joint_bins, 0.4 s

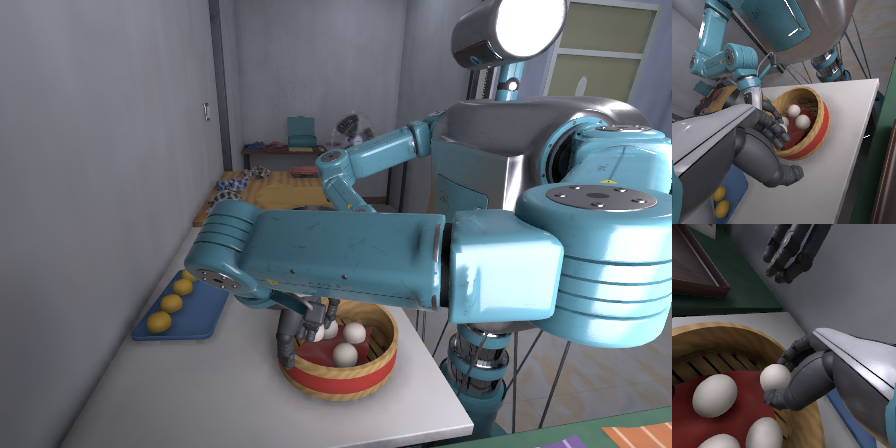R joints 78 7 -102 103 23 -76 88, 447 80 861, 12 4 -99, 93 35 12, 40, tips 16 19 125, 21 74 126, 4 73 125. L joints 92 45 -92 76 125 -84 -93, 486 230 948, 0 0 -100, 50 87 0, 40, tips 15 -20 124, 21 -75 125, 4 -75 125. Torso joints 304. Base. Camera 510 601 1274, -18 -92 -36, -98 18 3

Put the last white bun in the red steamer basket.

116 124 117 112 114 140 135 66 128 128 128 128 128 128 128 128 128 128 128 128 128 128 128 128 107 128 128 128 128 128 128 128 128 128 128 128 128 128
